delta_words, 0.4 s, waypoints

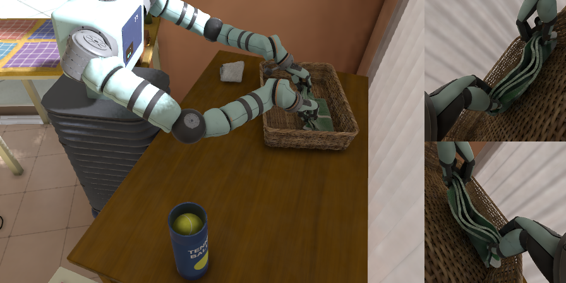R 321 655 760, 25 97 5, 95 -25 19, 0, tips 14 36 103, 13 55 105, 5 38 53. L 335 653 927, 24 97 -9, -90 26 34, 0, tips 12 -38 105, 14 -58 105, 5 -38 53. Base. Camera 1514, 0 70 71, 100 0 0

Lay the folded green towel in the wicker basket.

R left 29 down 36 away 2 tipnear 1 tipleft 6t500510496i502489497 L left 29 down 36 away 2 tipaway 2 tipleft 6t502485494i502515496m500500500 B500500500
